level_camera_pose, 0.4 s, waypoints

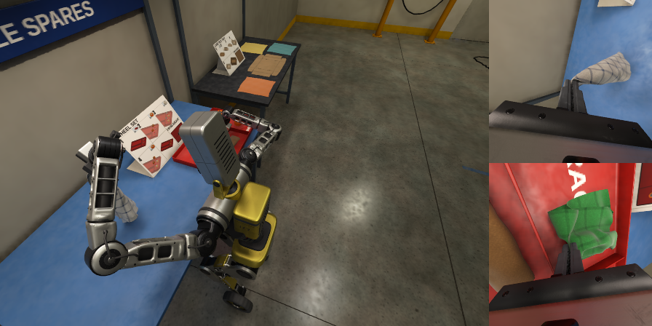R -178 957 1139, -40 90 15, -85 -43 31, 3. L -517 578 503, -67 70 25, 66 71 -24, 2. Base. Camera 1005, 0 74 68, 100 0 0
R456739535460590515415457531003 L371644376433570525566571476002 B500500500

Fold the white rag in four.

R456741535459590515416457531005 L371644376433570525566571476003
